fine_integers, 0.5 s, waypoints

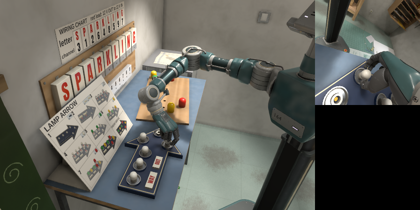R 448 -259 63, 2 0 -100, -45 89 0, 35, tips 14 22 125, 24 72 126, 6 72 125, -10 40 66, -21 39 59. Base. Camera 840 417 758, -37 -75 -55, -90 43 3
44818,-25919,6261,-7190,30413,-14,3498,1443,2160,12477,2377,7156,12557,597,7161,12506,-977,4004,6639,-2141,3868,5949,0,0,0

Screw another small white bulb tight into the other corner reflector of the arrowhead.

45027,-25890,6278,-21348,22917,-173,3209,1498,2465,12478,2377,6903,12558,598,6957,12507,-979,4009,6640,-2117,3861,5952,-9,-12,-7
